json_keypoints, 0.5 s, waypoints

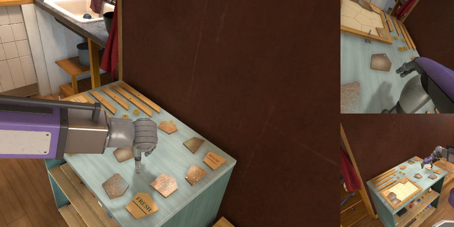R 613 1 80, 0 -1 -100, 48 88 -1, 84, tips 15 -2 122, 24 97 121, 6 97 123, -9 32 78, -18 32 70. Base. Camera 339 -550 719, 46 67 -58, 86 -50 10
{"arm": {"points": [613.1, 2.7, 200.1, 587.6, -44.4, 80.8, 637.9, 46.6, 79.5], "thumb": [14.8, -2.0, 121.9], "index": [23.8, 97.0, 120.9], "middle": [6.4, 97.1, 122.9], "ring": [-9.2, 31.6, 78.5], "little": [-18.5, 32.0, 70.5]}, "base": [0.0, 0.0, 0.000]}

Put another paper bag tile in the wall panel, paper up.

{"arm": {"points": [557.3, -102.1, 192.5, 563.7, -153.8, 72.5, 551.0, -50.6, 72.5], "thumb": [14.6, -1.8, 121.6], "middle": [6.4, 96.5, 122.8], "ring": [-9.3, 31.5, 78.0], "little": [-18.0, 32.2, 71.1]}}
